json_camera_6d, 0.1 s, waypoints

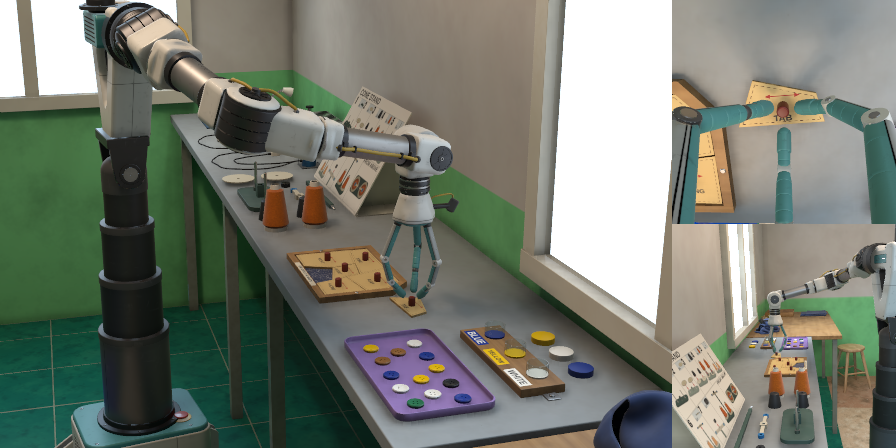R 151 132 2013, 0 95 30, -23 29 -93, 25, tips 0 -19 200, 16 9 199, -17 10 200. Base. Camera 758, 0 -96 -30
{"arm": {"position": [0.151, 0.132, 2.013], "rotation": [0.973, 0.068, -0.221, -0.231, 0.290, -0.929], "gripper": 0.025, "thumb": [0.000, -0.019, 0.200], "index": [0.016, 0.009, 0.199], "middle": [-0.017, 0.010, 0.200]}, "base": [0.000, 0.000, 0.000]}

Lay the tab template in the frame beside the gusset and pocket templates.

{"arm": {"position": [0.151, 0.147, 2.017], "rotation": [0.976, 0.063, -0.211, -0.220, 0.287, -0.932], "gripper": 0.014, "thumb": [0.000, -0.011, 0.200], "index": [0.012, 0.007, 0.199], "middle": [-0.011, 0.006, 0.200]}, "base": [0.000, 0.000, 0.001]}
